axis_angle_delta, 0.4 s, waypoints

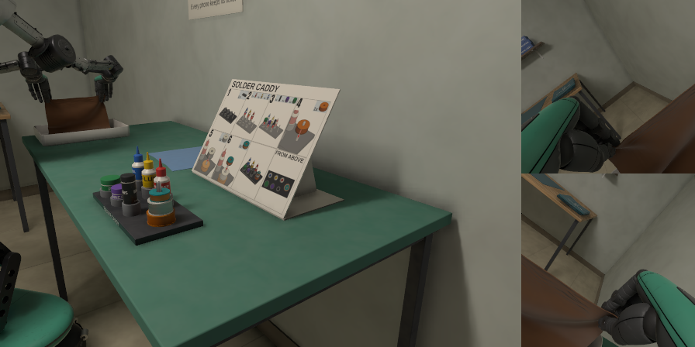R 654 -104 146, 20 29 -94, 58 73 35, 0, tips 15 44 124, 21 52 126, 2 47 125, -13 47 122, -27 49 110. L 504 32 156, 32 13 -94, -73 -60 -33, 0, tips 11 -45 123, 21 -50 126, 4 -51 127, -12 -47 122, -28 -49 109. Base. Camera -794 -1180 334, 93 22 -30, 24 -97 0

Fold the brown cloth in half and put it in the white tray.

right position: 0.8 0.7 -0.7; rotation: -0.86 0.52 0.03 0.7; thumb: 0.5 3.3 -1.9; index: -0.3 -2.3 -1.1; middle: 0.2 -1.1 -0.6; ring: 0.0 0.0 0.0; little: 0.0 0.1 0.0
left position: 0.9 0.8 -0.8; rotation: -0.78 0.62 -0.03 0.8; gripper: 0.0; thumb: 0.8 -3.1 -1.7; index: -0.2 2.1 -1.0; middle: 0.1 1.4 -0.8; little: 0.0 0.0 0.0
base: 0.0 0.0 0.0
